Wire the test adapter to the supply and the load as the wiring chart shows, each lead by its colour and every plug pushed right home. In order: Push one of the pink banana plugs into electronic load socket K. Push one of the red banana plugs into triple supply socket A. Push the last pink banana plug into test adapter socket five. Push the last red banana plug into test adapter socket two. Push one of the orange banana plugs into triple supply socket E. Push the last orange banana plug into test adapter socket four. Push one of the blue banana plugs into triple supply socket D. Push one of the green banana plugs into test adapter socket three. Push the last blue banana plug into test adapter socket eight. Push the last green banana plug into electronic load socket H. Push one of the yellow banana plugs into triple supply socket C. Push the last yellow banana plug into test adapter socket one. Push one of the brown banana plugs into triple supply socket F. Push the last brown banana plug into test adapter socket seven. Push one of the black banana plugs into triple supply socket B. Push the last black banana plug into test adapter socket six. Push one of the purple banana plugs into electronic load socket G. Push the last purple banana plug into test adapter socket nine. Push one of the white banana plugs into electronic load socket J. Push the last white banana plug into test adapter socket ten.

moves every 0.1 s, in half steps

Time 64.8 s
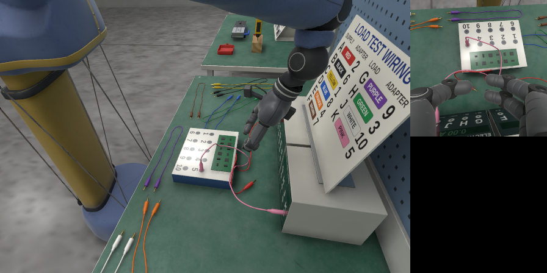C540 R526610372465593511527498596020t500478659i515520660m485520660e462488322

R528520504491410466500
R527524503498412464500
R524530502505414465500e481494479
R522528501509418467500e469500467
R517522502510436473500e466504466
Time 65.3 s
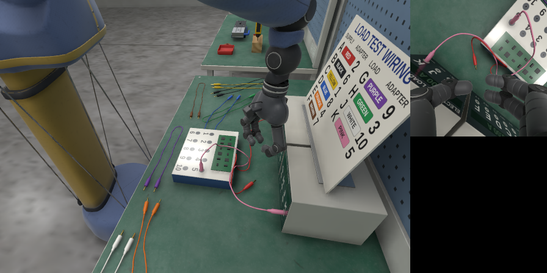C540 R534617371492600497450499587020t500478659i515520660m485520660e460483321

R511518503509454481500e467520468
R506508503507474489500e472526472
R500500504504490495500
hold
hold
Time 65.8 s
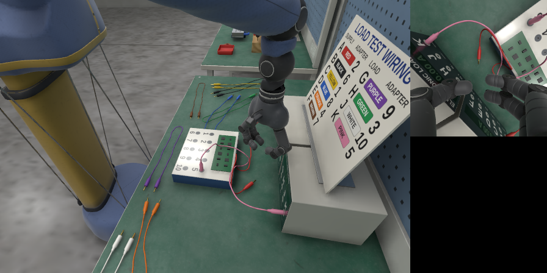C540 R536619372499600500436499577020t500478659i515520660m485520660e455485317

R491516496501512497500t500499500i500502500m500502500
R481536488501526497500t500493500i500507500m500507500
R472558479502540496500
R465574476503550494500
R461584472503556494500e466552474
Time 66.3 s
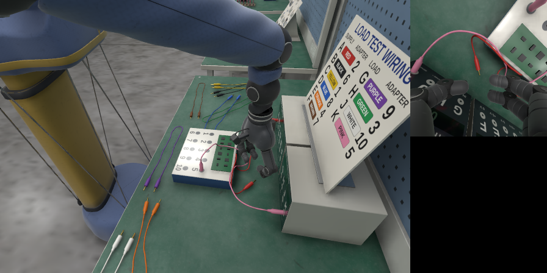C540 R529634367503600501465500594033t500471659i515527660m485527660e450494312

R462584474501554495500
R472576484500538496500
R484568493500520496500
R495546499
R497528502
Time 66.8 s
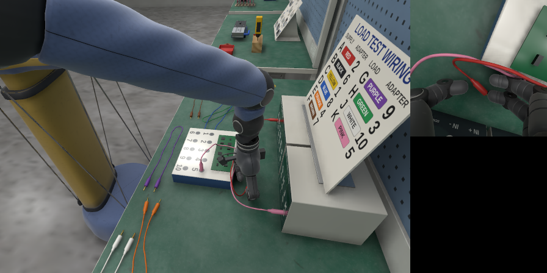C540 R525652363505600500489500599034t500471659i515527660m485527660e447505310

R498510504
hold
R497498502i500500499
hold
hold
R501498502
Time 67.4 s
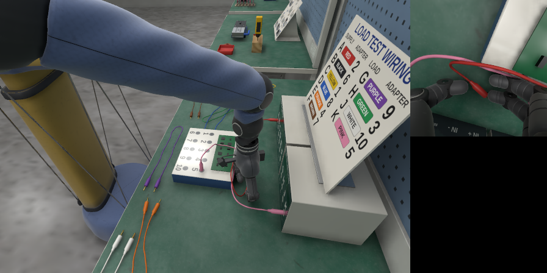C540 R525653363506600501489500599034t500471659i515527659m485527660e447506310

R505498501
R504496502i500501501
hold
hold
hold
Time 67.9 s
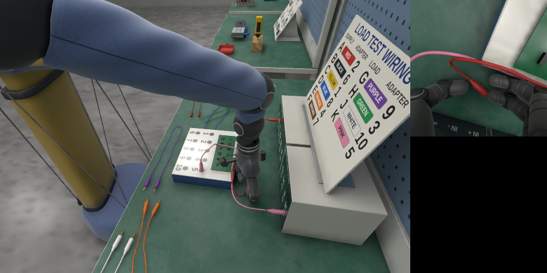C540 R526653363506600500488500599034t500471659i515528660m485527660e447506310

Rt500505500i500495500m500495500
hold
Rt500505500i500495500m500495500
Rt500503500i500495500m500495500
Ri500495500m500495500
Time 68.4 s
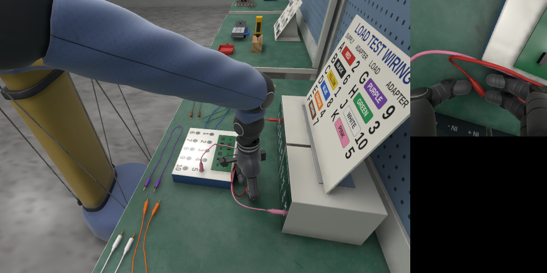C540 R526653363506600500488500599022t500476659i515521660m485521660e447506310

Rt500503500i500495500m500500499
Rt500504500i500495500m500501500
Rt500499500i500495500m500502500
Ri500495500
Ri500495500
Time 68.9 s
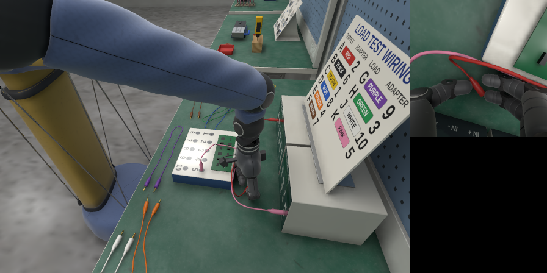C540 R526653363506600500488500599018t500477659i515514660m485521660e447506310

Ri500495500
Ri500495500
Ri500495500
Ri500495500
Ri500495500
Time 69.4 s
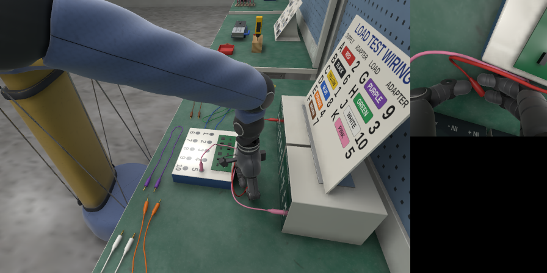C540 R526653363506600500488500599015t500476659i515506661m485521660e447506310

Rt500505499i500498499m500498500
Rt500510497i500496497m500494498
Rt500507500i500498500m500495500
Rt500500501i500500501m500495501
Rt500504498i500496498m500498499
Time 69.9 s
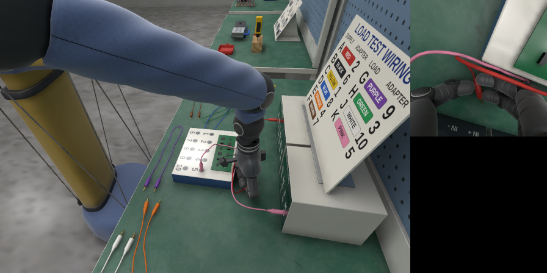C540 R526653363506600500488500599006t500482659i515505661m485517660e447506310

Rt500509495i500491495m500494496
Rt500513493i500488493m500491495
hold
hold
Rt500513493
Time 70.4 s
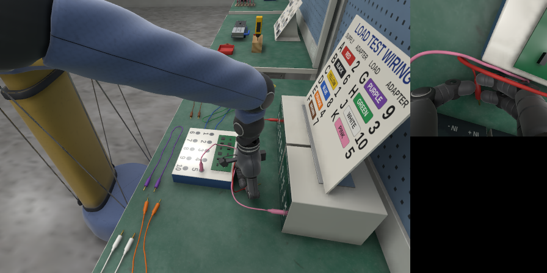C540 R526653363506600500488500599004t500483659i515505661m485515659e447506310

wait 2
Rt500511493i500490493m500493497
Rt500506496i500499496m500497499
Rt500499499i500510498m500502501
Rt500496500i500513499m500504501
Rt500495501i500513500m500505501
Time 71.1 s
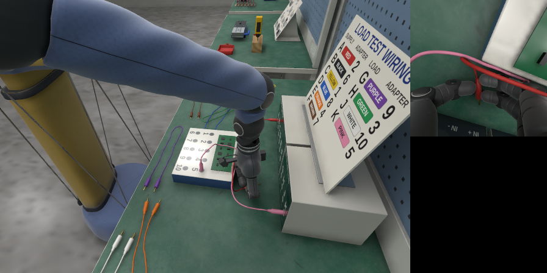C540 R526653363506600500488500599009t500483658i515513660m485516659e447506310

Rt500497501i500507501m500503501
Rt500499500i500502500
hold
hold
hold
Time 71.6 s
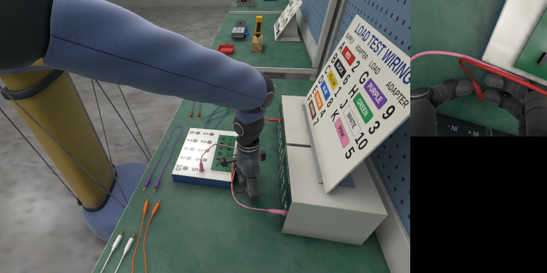C540 R526653363506600500488500599017t500480658i515519660m485519660e447506310

R498498501500494500500
R498498501500490500500
R498496501500488500500
R498496501500488500500
R498496501500488500500e507496505
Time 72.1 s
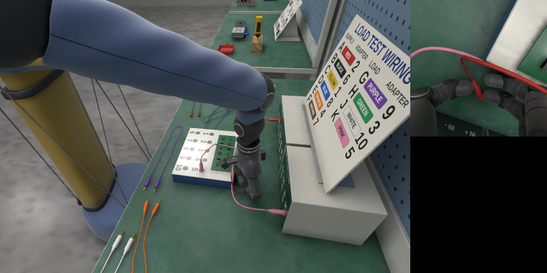C540 R526653363506600501480500598017t500480658i515519660m485519660e447506310

R498498501500488500500
Ri500499500
hold
hold
hold
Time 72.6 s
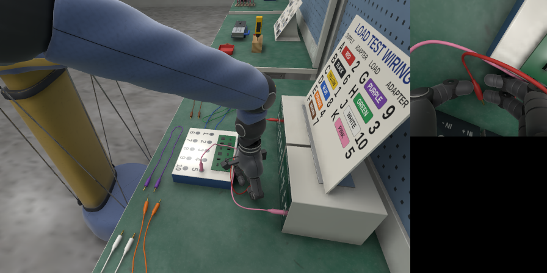C540 R526653363505600502475500597016t500480658i515518660m485519660e448505311

hold
R502498499499490498500
R510498497499482498500
R511496496499480498500
R511496496500480500500
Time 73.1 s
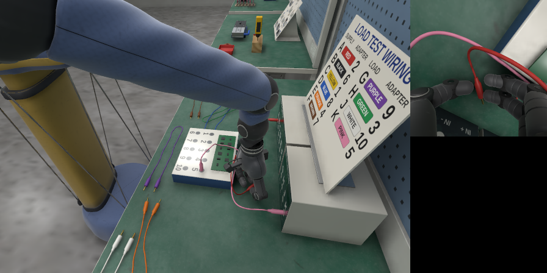C540 R528653362505600502466500594016t500480658i515518660m485519660e449504312

R510496497500480500500
R506496499499480498500
R504496500499480498500
R504496500500480500500
R504496500500480500500
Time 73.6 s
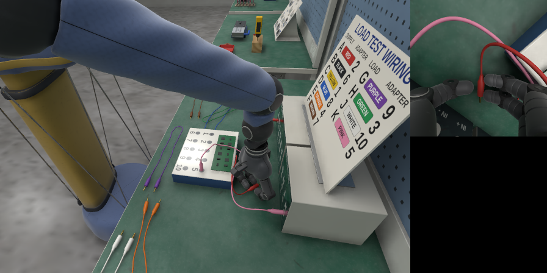C540 R530653361505600503448500586016t500480658i515518660m485519660e450503313

R504496500500482500500
hold
R500496500
hold
hold
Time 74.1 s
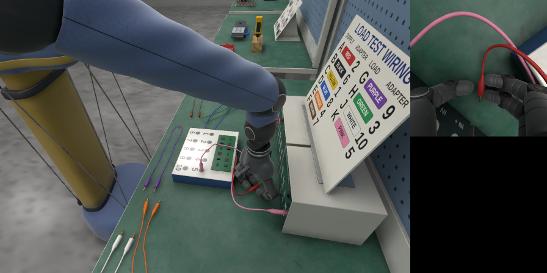C540 R531653361505600503442500581016t500480658i515518660m485519660e451503313

R492496502
R485496502e499496498
R487496501e496498498
Re501504502
Ri500501500
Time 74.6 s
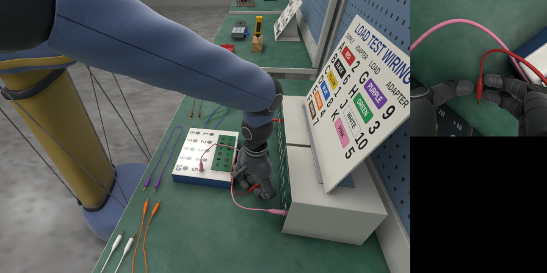C540 R529653361505600503442500581016t500480658i515518660m485519660e450502312

hold
Rt500504500i500496500m500495500
Rt500505500
Ri500495500m500495500
Rt500504500i500495500m500495500
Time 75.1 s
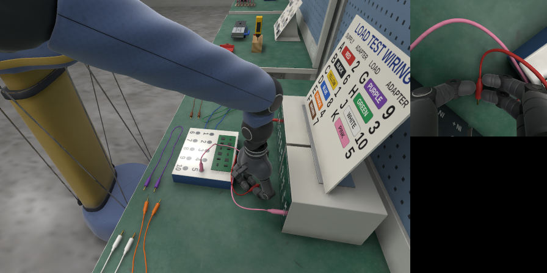C540 R529653361504600503442500581008t500484658i515514660m485514660e450502312

Rt500503500i500495500m500500499
Rt500503500i500495500m500501500
R498498501t500498500i500498500
Rt500503497i500497498m500495498
Rt500508495i500493496m500491496
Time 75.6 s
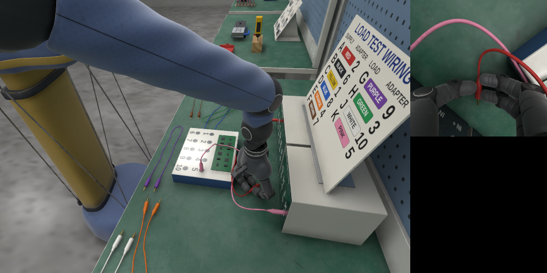C540 R529653361505600503442500581004t500485658i515510660m485514660e450502312

Rt500509495
Ri500493496m500491496
Rt500510495
Rt500510494i500492495m500490495
Rt500511494
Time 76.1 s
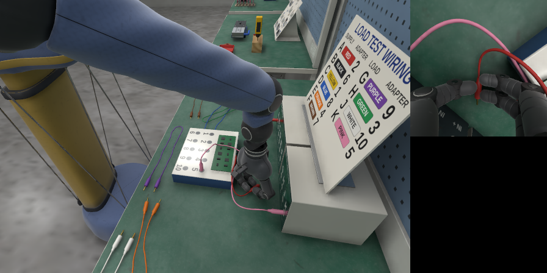C540 R529653361505600503442500581003t500486659i515510660m485513660e450502312

hold
R499494503t500512493i500491495m500489495
R504472507
R507444512497506502500
R507426519493528509500
R506420529491552517500e544474535
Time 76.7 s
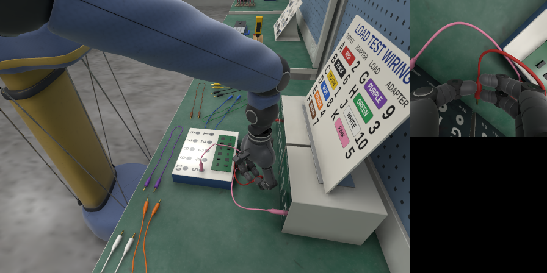C540 R531642363501600500454500589003t500486659i515510660m485513661e451498313

R501428534490572527500e561482552
R499440533494584534500e560498555
R495446531498590536500e550504550
R493446527502592536500e538502538
R491446528509592534500e520508518
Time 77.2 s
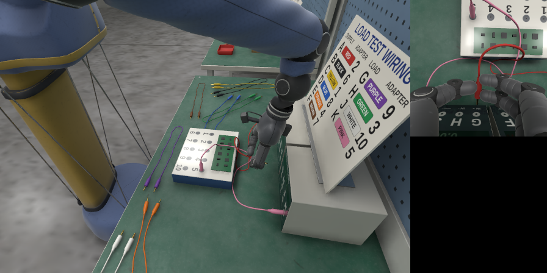C540 R530626371474596509532500595003t500486659i515510660m485513661e462495323

R491446528515592533500
R489448525520590530500
R489446525524590525500
R486450524527588519500e408536426
R486452524531584514500
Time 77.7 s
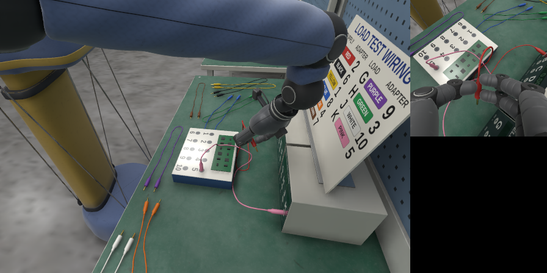C540 R527613379478584549592500540003t500486659i515510660m485513661e448501311

R485452522533580509500
R484456521530576503500
R485456522530574499500
R485456525530576496500e343516434
R484456523530576492500e349502444
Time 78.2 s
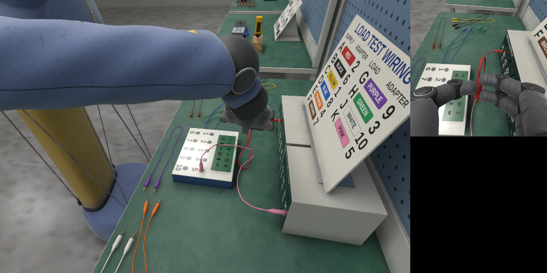C540 R525601386521569569596500472003t500486659i515510660m485513661e411510290

R483454526530578485500e358494456
R483452531530582480500e377490468
R481452532527580479500e406488478
R483456531522572478500
R487462529519568477500
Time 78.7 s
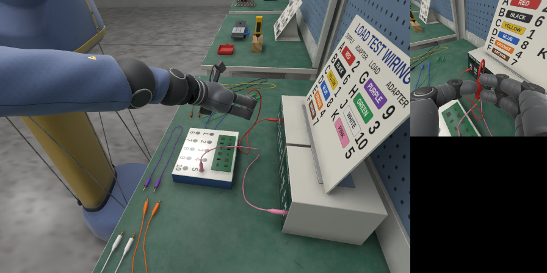C540 R523589393573548548556499417003t500486659i515510660m485513661e385507283

R486474527515558478500
R483486522509546481500
R482492520506538483500
R480494521504536484500
R480496521504536484500
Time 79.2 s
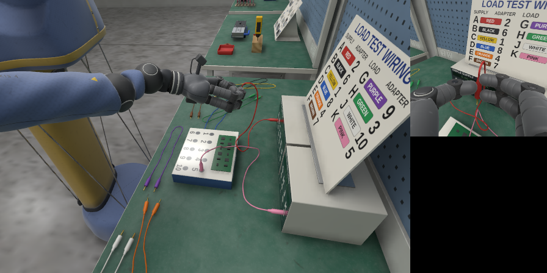C540 R519586397593533519520499402003t500486659i515510660m485513661e389520286

R472510523504530484500
R465526523502526483500
R459532522499524482500e535632556
R459536522500524484500
R461534520500522484500
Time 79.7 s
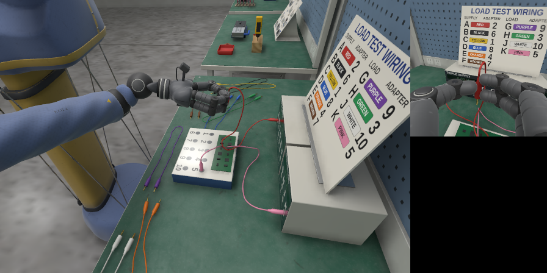C540 R511592402598521500500500400003t500486659i515510660m485513661e398550298

R463534519498518485500
R465532516499514487500
R467532515498512489500
R468532516498512489500e462580546
R468530516498510489500e437584546
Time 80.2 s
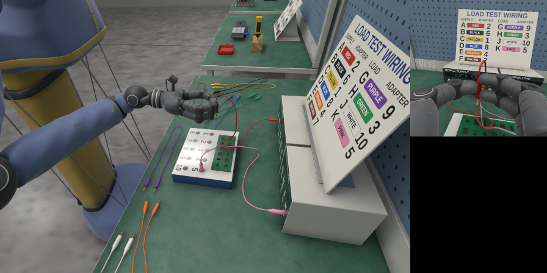C540 R502601406599511490490500400003t500486659i515510660m485513661e395573311

R467534515498510489500e431580545
R467556515498510489500e435574547
R470582515499508491500i500490494m500488494e438568552
R479580512499506494500e444552542
R492560507e452534528
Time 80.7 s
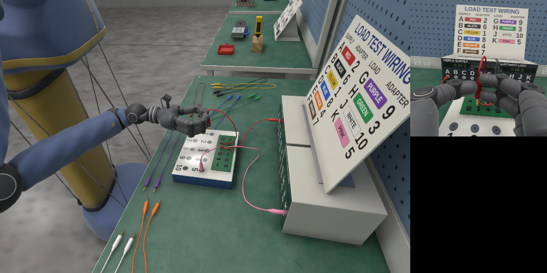C540 R496618409599504483483500401003t500486659i515510660m485513661e378593324

R497532502e471514510
Re489502497
R498498501
hold
R499500503
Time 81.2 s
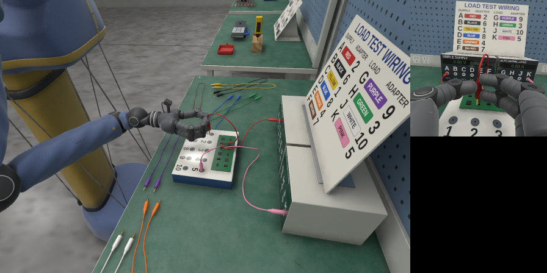C540 R496621408599504483483500401003t500486659i515510660m485513661e374595326

R498518504501500502500e481504504
R495538503502500503500e463514512
R495544503503500505500e455518517
R498538504e457518518
R501526502e467514515
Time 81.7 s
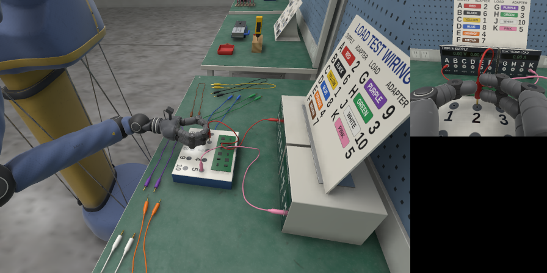C540 R496631409598507483483501401003t500486659i515510660m485513661e365600331

R501518502e476508510
R498508501499500503500
R498502501
R499498503500500500500
hold
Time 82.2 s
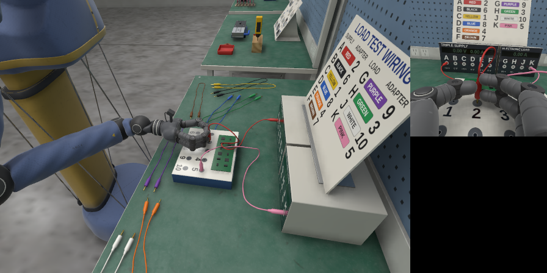C540 R496633409598507483483501401003t500486659i515510661m485513661e362601332

R498498501
R498502501e491500501
R498506501e482506506
R498510501e477508509
R498510501e477506509
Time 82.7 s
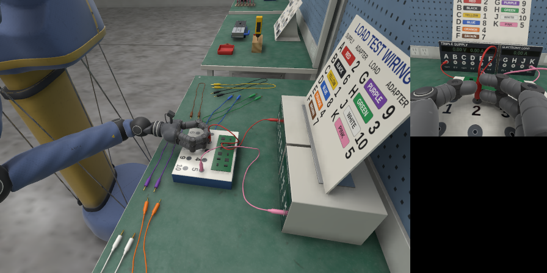C540 R496635409598507483483501401003t500486659i515510661m485513661e359603334

R498510501
R497512502
R498514501
R498516501
R497516502
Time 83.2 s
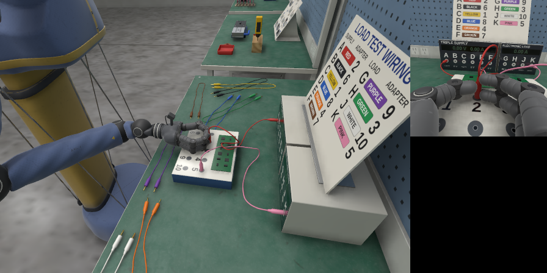C540 R496637409598507483483501401003t500486659i515510661m485513661e357603335

R497518502
R498498501500500500500
hold
hold
hold
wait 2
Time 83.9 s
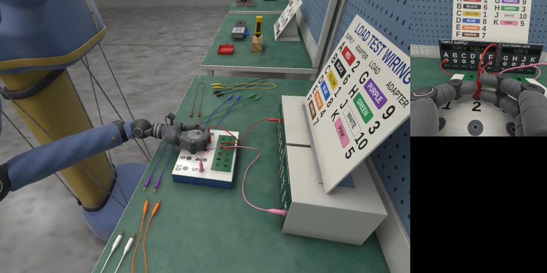C540 R496637409598507483483501401003t500486659i515510661m485513661e357604336

Ri500491495m500490495
R498498501500500500500t500505497i500496498m500495498
Rt500499500i500501500m500501500
Rt500498500i500502500m500502500
Rt500497500i500503500m500504500
Rt500496500i500505500m500505500
Rt500495500i500507500m500507500
Rt500497500m500506500
Rm500505500
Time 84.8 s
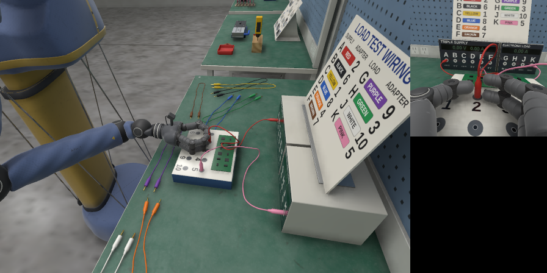C540 R496637409598507483483501401015t500480659i515517661m485518660e357604335

hold
hold
hold
R476496507t500498500i500502500m500503500
R455490510e455498503
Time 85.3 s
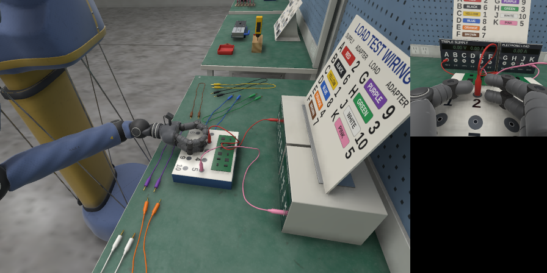C540 R493637409598508483483501401019t500479659i515519661m485522660e356603335

R455472510499500498500e443500506
R469450507i500501499m500499500e460494498
R484420505498500497500m500498500e485486483
R496400500500496496500e515470459
R496414493500486500500e526438422
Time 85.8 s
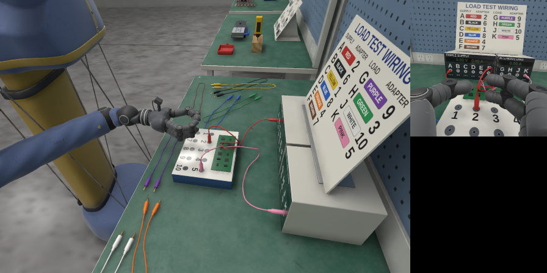C540 R487618410599506486486501401021t500478659i515521660m485521660e349601333

R493438488499476503500m500499500e523404394
R492450486499472505500
R490462487500468507500
R490478487499468510500
R491488484499468510500
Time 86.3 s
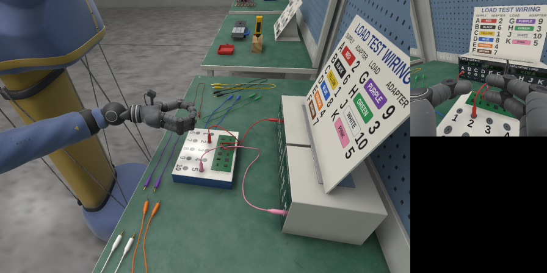C540 R485609406598513511511500401021t500478659i515521660m485521660e355572306

R492490486499466510500
R492492486497466511500
R491492484497464511500
R492492482495460512500
R491492477494458513500
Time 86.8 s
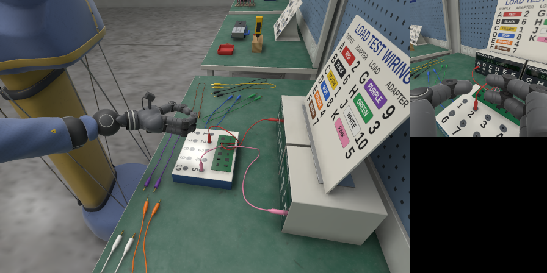C540 R483607403588523541543499409021t500478659i515521660m485520660e361536287

R491492477492456514500
R490492478492454514500
R489494474489446513500
R489496469486436515500
R488494468481434516500
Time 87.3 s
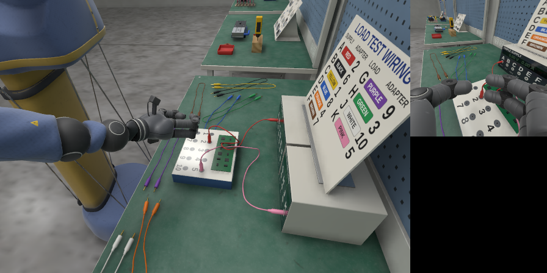C540 R480607397556538574580499440021t500478659i515521660m485520660e365505281

R489494469482440513500
R491494473483446510500
R493496476483448510500
R494496478483450507500
R493494481484452505500
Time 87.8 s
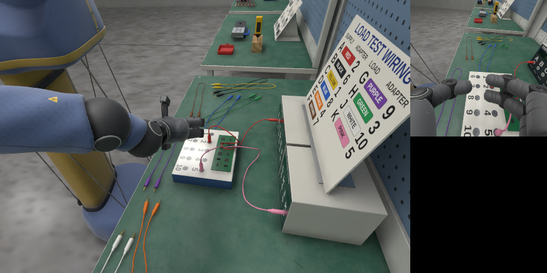C540 R476607390515553584599499483021t500478659i515521660m485520660e369507281

R493494483483452503500
R493494483482452501500
R494496485482452501500
R492496486481450499500
R490494487481450499500
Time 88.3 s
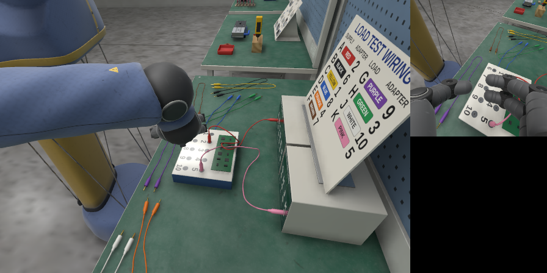C540 R473606384482565574597498526021t500478659i515521660m485520660e386523286

R490494487483452498500e596532529
R492494491487462498500e582502521
R496494493490472499500e563476512
R496496498492480498500e548468507
R496496498494482497500e542466505
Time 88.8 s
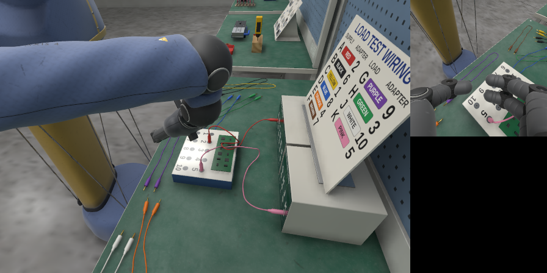C540 R471606381464571560586499551021t500478659i515521660m485520660e402521290

R495496496494482497500e538466506
R495496496494482497500e536466507
R495498496494484497500e534466506
R495496496496484498500e532468507
R494496497496484498500e535468508
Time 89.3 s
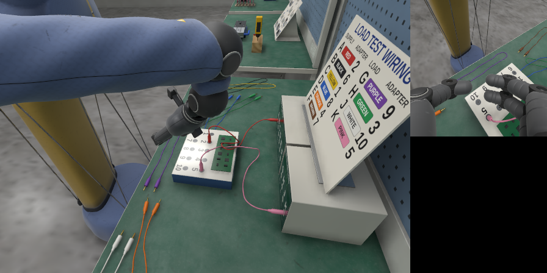C540 R470606379458575552577499564021t500478659i515521660m485520660e411512291

R494496497494482497500e536466509
R494496497493480495500e531466510
R493496495494476494500e535460512
R490496492493472492500e540454513
R492496491492470491500e543456514
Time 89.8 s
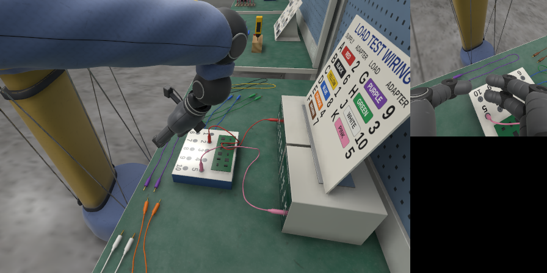C540 R469606377452580537561499579021t500478659i515521660m485520660e420501293

R492496491492470491500e539458514
R490496492493470492500e537462515
R486496487491458489500
R480498482492440482500e539444519
R478498478492426475500e534436522
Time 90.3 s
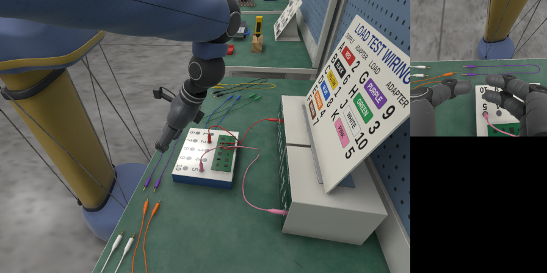C540 R465606371453587512522498597021t500478659i515521660m485520660e429489298

R476500475494418471500e510458508
R472508472499414470500e484484493
R471512471503412470500e459498478
R474514471509414472500e438506469
R475518473511418475500
